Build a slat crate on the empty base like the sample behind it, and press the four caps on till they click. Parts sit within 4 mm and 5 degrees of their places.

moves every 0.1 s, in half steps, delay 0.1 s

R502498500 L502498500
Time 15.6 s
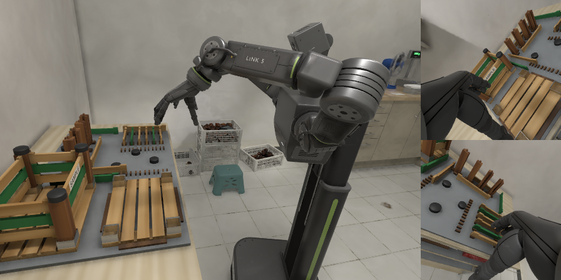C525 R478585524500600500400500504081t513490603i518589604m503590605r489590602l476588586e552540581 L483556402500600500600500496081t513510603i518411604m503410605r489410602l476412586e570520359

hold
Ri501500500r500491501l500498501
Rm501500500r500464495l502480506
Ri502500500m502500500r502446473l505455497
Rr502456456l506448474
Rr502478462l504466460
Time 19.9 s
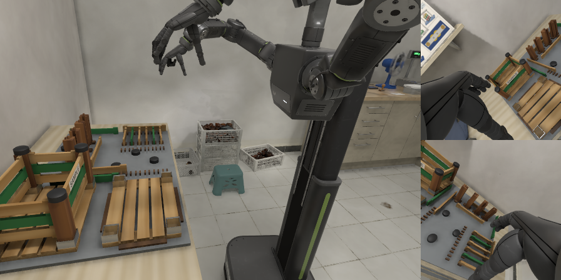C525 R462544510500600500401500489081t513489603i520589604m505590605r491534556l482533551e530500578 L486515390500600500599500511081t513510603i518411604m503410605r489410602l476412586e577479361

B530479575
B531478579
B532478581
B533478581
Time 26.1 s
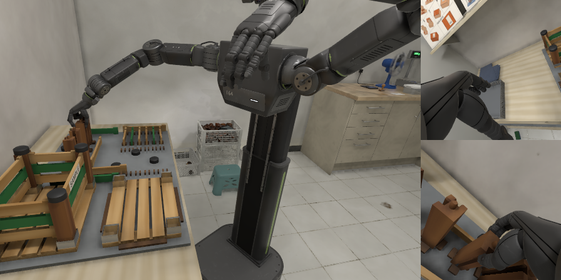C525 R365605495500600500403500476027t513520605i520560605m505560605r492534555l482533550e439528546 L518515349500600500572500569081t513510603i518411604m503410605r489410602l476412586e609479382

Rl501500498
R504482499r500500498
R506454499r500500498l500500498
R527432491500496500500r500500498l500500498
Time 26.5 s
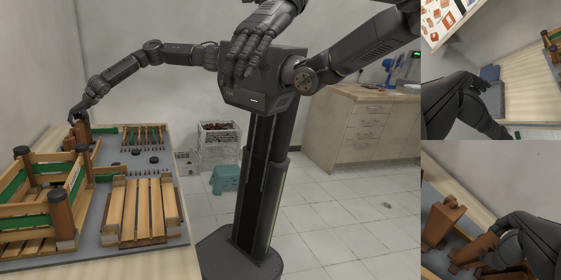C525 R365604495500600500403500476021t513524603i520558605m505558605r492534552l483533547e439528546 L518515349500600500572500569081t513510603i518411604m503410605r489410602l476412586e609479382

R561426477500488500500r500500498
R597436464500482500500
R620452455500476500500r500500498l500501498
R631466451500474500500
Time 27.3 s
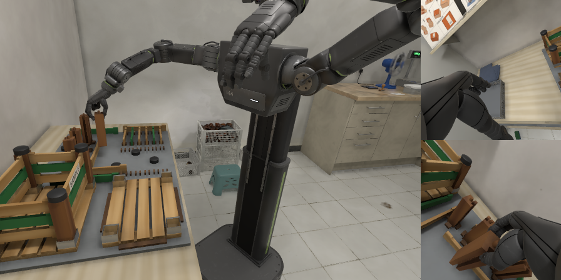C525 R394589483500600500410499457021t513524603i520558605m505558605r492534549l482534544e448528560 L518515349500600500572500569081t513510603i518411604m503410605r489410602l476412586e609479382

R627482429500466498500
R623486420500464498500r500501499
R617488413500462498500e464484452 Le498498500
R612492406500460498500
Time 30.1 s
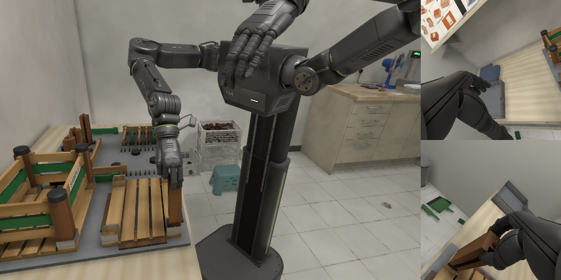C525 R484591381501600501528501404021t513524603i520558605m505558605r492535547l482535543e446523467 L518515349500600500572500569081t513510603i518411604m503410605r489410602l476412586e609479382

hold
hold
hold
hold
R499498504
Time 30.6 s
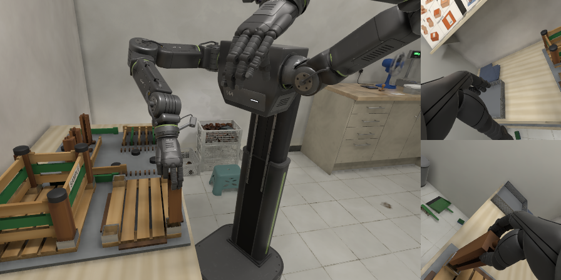C525 R484591381501600500528500404021t513524603i520558605m505558605r492535547l482535543e445523467 L518515349500600500572500569081t513510603i518411604m503410605r489410602l476412586e609479382

R497498507t502511497m499494498r499501499
hold
hold
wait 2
R500504500500498502500
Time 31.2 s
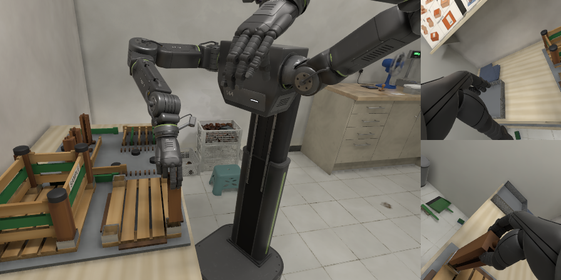C525 R484591381501600500528500404021t513524604i520558605m505558605r491536547l482535543e445523467 L518515349500600500572500569081t513510603i518411604m503410605r489410602l476412586e609479382

R500508498501496504500
R500514498
R500514500
R500516502
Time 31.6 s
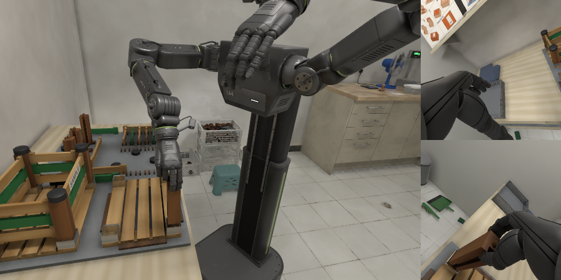C525 R484593381499600501529501404021t513524604i520558605m505558605r491536547l482535543e446523466 L518515349500600500572500569081t513510603i518411604m503410605r489410602l476412586e609479382

R501516504
R501522504
R501526504500500500500
R501530504
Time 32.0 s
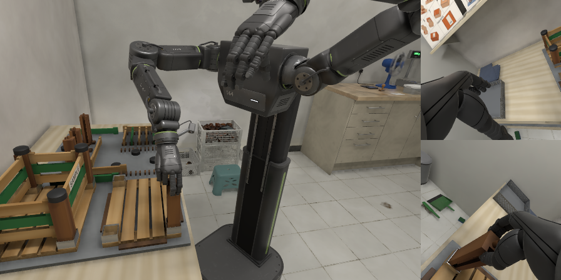C525 R484596381499600501529501404021t513524604i520558605m505558605r491536547l482535543e446526466 L518515349500600500572500569081t513510603i518411604m503410605r489410602l476412586e609479382

R501530504
R500522502
hold
hold
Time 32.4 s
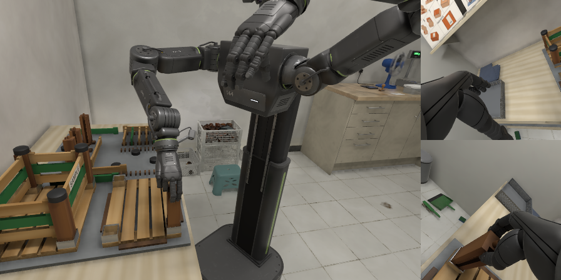C525 R484600381499600501529501404021t513524603i520558605m505557605r491536547l482535543e446529465 L518515349500600500572500569081t513510603i518411604m503410605r489410602l476412586e609479382

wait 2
Rt500508498i500495499m500496498
Rt500503500i500498500m500499500
Rt500499500i500501500m500501500
Rt500499500i500502500m500502500
Rt500498500i500502500m500502500
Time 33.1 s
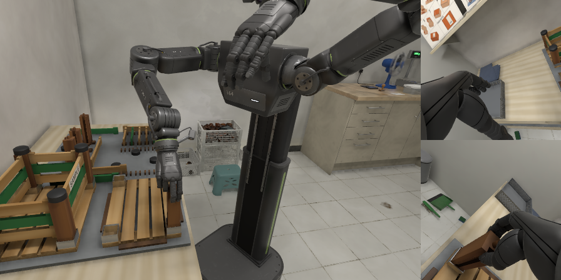C525 R484600381499600501529501404023t513523604i520559605m505558605r491536547l482535543e447529465 L518515349500600500572500569081t513510603i518411604m503410605r489410602l476412586e609479382

Rt500498500i500503500m500503500
Rt500493500i500506500m500506500r500499501l500500501
Rt500490500l500499503
Rt500489501m500504501r500498505l500499502
Rt500490501r500499504l501499504
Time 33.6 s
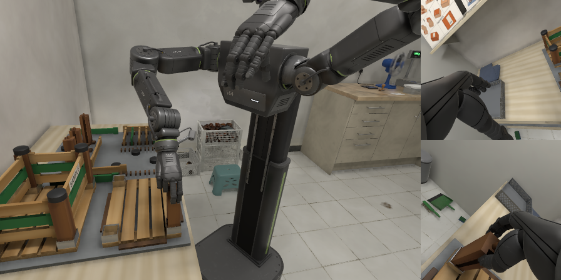C525 R484601380499600501529501404033t513518603i520564605m505564605r491535548l481535544e447529465 L518515349500600500572500569081t513510603i518411604m503410605r489410602l476412586e609479382

R499494506t500490501i500502500m501503500
R499470504t500490500i500505500m501505500r500500502l500500503e498478500
R499438504t500497500r500500502
R495402507500502500500t500501500
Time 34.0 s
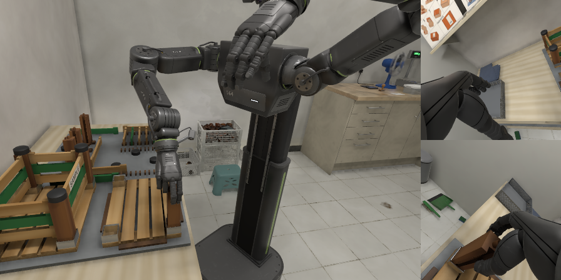C525 R484600381499600501529501404048t513507605i520567605m505567605r491534552l482534548e446528465 L518515349500600500572500569081t513510603i518411604m503410605r489410602l476412586e609479382

R486384513500506500500t500503500r500500502
R459394531500518500500l501500501e477434546
R429422553500532500500r500500502e466446566
R404452568500542500500e461458581
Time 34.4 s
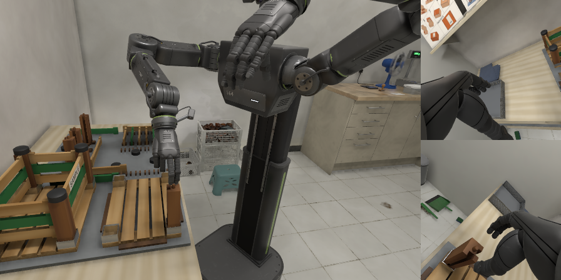C525 R481583382499600501526501403050t513507604i520570605m506570605r491534554l481534549e444518470 L518515349500600500572500569081t513510603i518411604m503410605r489410602l476412586e609479382

R393470577500546500500l500499500e461472590
R389478578500548500500l500499500e465480591
R390482580500548500500e470486592
R390484580500548500500e475492589
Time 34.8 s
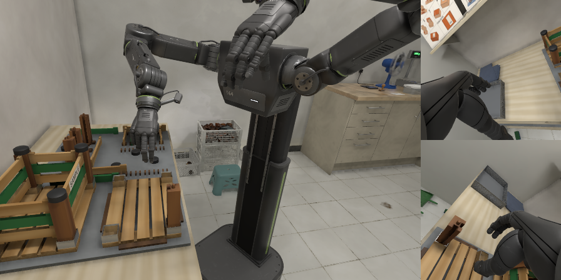C525 R464576394499600501501501400050t513507604i520570605m506570605r491534555l482533550e437512484 L518515349500600500572500569081t513510603i518411604m503410605r489410602l476412586e609479382

R390488580502548500500e479496588
R388492580502548500500e484500583
R387496578500548500500e488502582
R387502578500548500500
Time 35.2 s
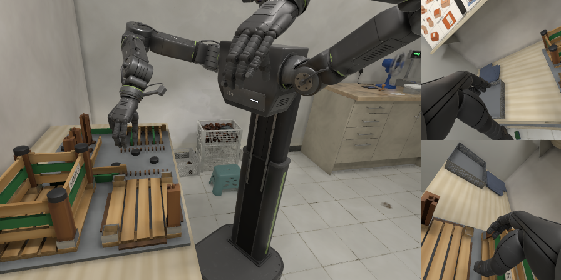C525 R446574407500600501473501404050t513508604i520570605m506570605r491534555l482533550e433511500 L518515349500600500572500569081t513510603i518411604m503410605r489410602l476412586e609479382

R389506578500548500500
R389510578500550500500
R390514580500550502500e499514555
R390520580500548502500e500514551
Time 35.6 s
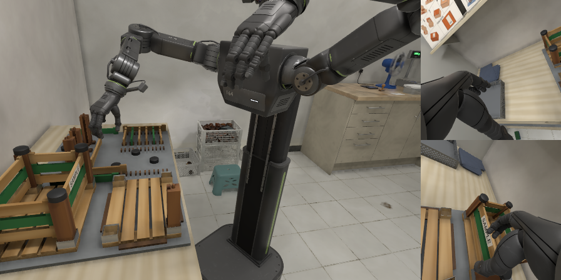C525 R427575419501600500447501415050t513508604i520570605m506570605r491534555l482533550e432513513 L518515349500600500572500569081t513510603i518411604m503410605r489410602l476412586e609479382

R391524577500548502500e501516545
R391530577500548502500e501518535
R391534577502548502500e501518524
R389536578500548502500e500522520
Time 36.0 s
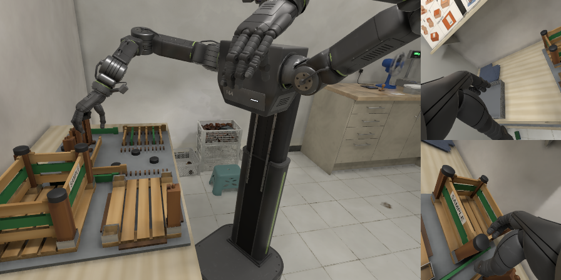C525 R408579432501600500425501433050t513508604i520570605m506570605r491534555l482533550e432515521 L518515349500600500572500569081t513510603i518411604m503410605r489410602l476412586e609479382

R391538577500548500500e501518516
R391538577500548500500
R395540574500548502500
R411542563500540502500
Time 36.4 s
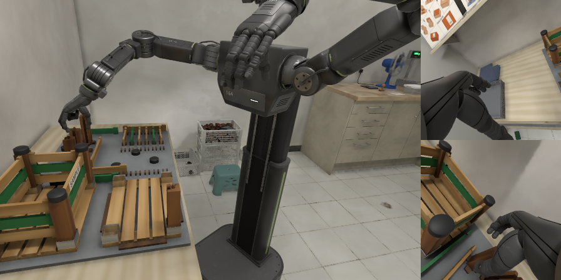C525 R389585445501600500410501457050t513508604i520570605m506570605r491534555l482533550e433519525 L518515349500600500572500569081t513510603i518411604m503410605r489410602l476412586e609479382

R434544548500530502500
R463532528
R484516513500508502500
hold
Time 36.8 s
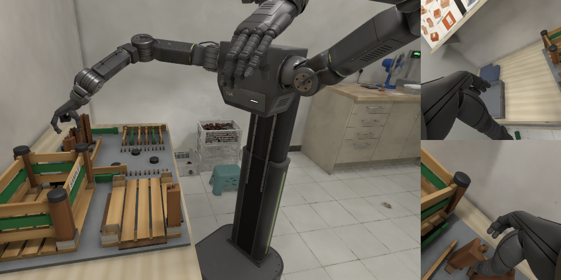C525 R376592454501600500403501475050t513508604i520570605m506570605r491534555l482533550e432522524 L518515349500600500572500569081t513510603i518411604m503410605r489410602l476412586e609479382

hold
hold
hold
R502500500
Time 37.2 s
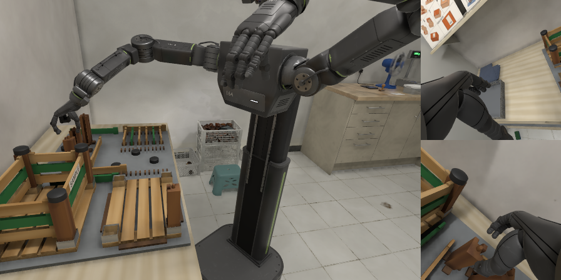C525 R376593455500600500403500476050t513508604i520570605m506570605r491534555l482533550e432523524 L518515349500600500572500569081t513510603i518411604m503410605r489410602l476412586e609479382

R502502500
R502514498
R501528496
R501546496
R500556498t500503500i500497500m500497500e496518472
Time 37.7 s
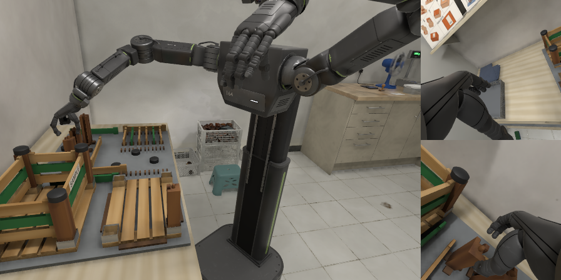C525 R376595454500600500403500476050t513508604i520570605m506570605r491534555l482533550e432524523 L518515349500600500572500569081t513510603i518411604m503410605r489410602l476412586e609479382

R500554500t500509500i500491500m500491500e498518478
R502540502t500512500i500488500m500488500
R502522502t500512500i500488500m500488500
Rt500509500i500495500m500495500
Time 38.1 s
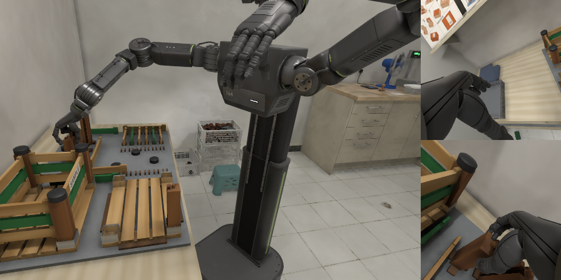C525 R375604454500600500403501476036t513514604i520563605m506563605r491534555l482533550e431527519 L518515349500600500572500569081t513510603i518411604m503410605r489410602l476412586e609480382

Rt500501500i500499500m500499500
Rt501507498i499498499m499497498r500500499l501500499
Rt501513496i499494498m499493497r500500497l501500498
Rt501515496
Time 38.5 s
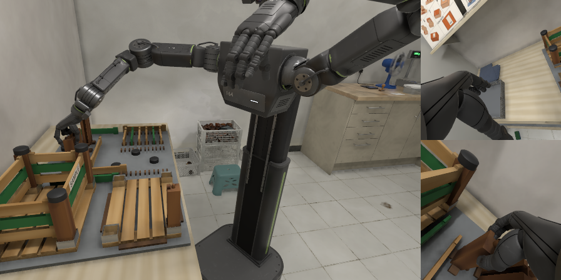C525 R375605454500600500403500476031t513516605i520560605m506560606r491534555l482533549e431527519 L518515349500600500572500569081t513510603i518411604m503410605r489410602l476412586e609480382

Rt501515497i499492499m500492498l501500498
Rr500500498l501500498
R504498499r500500498
Rr500500498l500500498
hold
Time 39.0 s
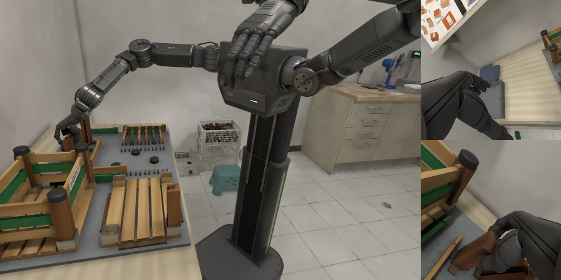C525 R375605454500600500403500476029t513517604i519559605m505559605r492534552l483533546e431527519 L518515349500600500572500569081t513510603i518411604m503410605r489410602l476412586e609480382

Ri500493498r500500498l500500498
hold
hold
R502470502r500501498l500501499
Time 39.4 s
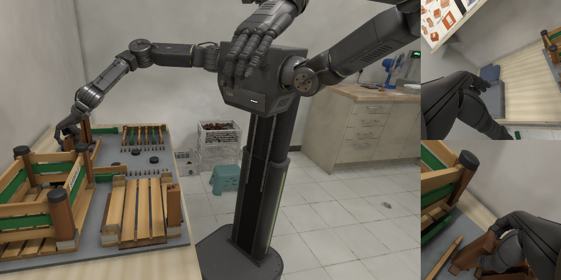C525 R375605453500600500403500476029t513517604i520559605m505559605r492534549l482533544e431527519 L518515349500600500572500569081t513510603i518411604m503410605r489410602l476412586e609480382

R508440500500498500500
R530416498500486500500
R556416495498474500500
R582438494500462500500
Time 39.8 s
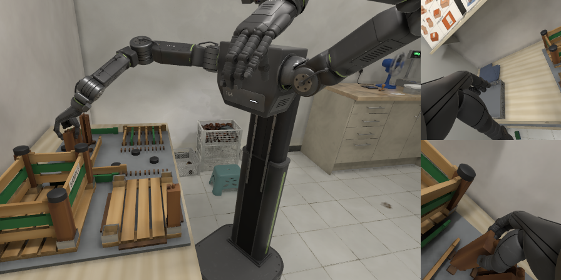C525 R378596453500600500404500472029t513517604i520559605m505559605r492534548l482534543e432524522 L518515349500600500572500569081t513510603i518411604m503410605r489410602l476412586e609480382

R594462491500456500500e513480553
R600482490500452500500
R602490488500450498500
R604494489500450498500
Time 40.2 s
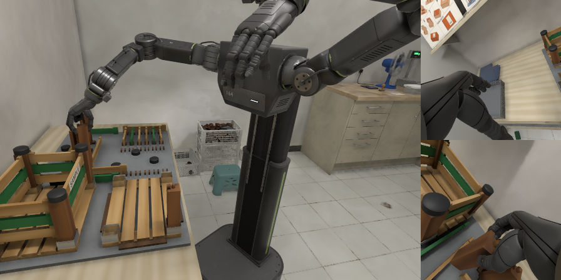C525 R393590451499600500414499449029t513517604i520559605m505559605r492534548l482534543e434521531 L518515349500600500572500569081t513510603i518411604m503410605r489410602l476412586e609479382

R604492489500450498500
R604492491500450498500
R604492489500450498500
R604492489500450498500e505494515
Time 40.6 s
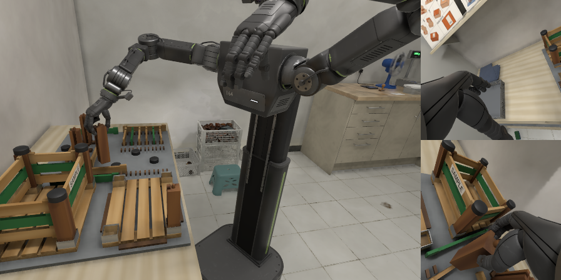C525 R410588449500600500432500427029t513517604i520559605m505559605r492534548l482534543e436521538 L518515349500600500572500569081t513510603i518411604m503410605r489410602l476412586e609479382

R604492489500450498500 Le497500496
R604492489500450498500
R604494489500450500500e502496498
R604492489500450500500
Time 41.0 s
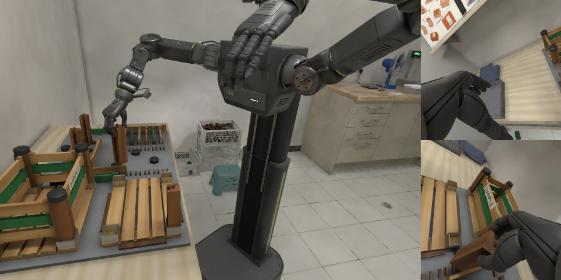C525 R427587447500600500455500411029t513517604i520559605m505559605r492534548l482534543e437521540 L518515349500600500572500569081t513510603i518411604m503410605r489410602l476412586e609479381

R606492489500448500500
R606492489502448498500
R604492489502450498500
R604494489502450498500
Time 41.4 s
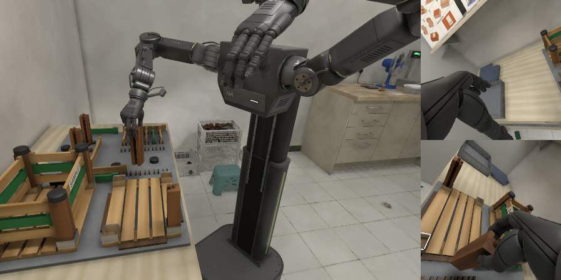C525 R444586445499600500483500402029t513517604i520559605m505559605r492534548l482534543e437520539 L518515349500600500572500569081t513510603i518411604m503410605r489410602l476412586e609480382

R604494489500450498500
R604494489500450498500e487482458
R600498490500452498500
R578520494500462498500
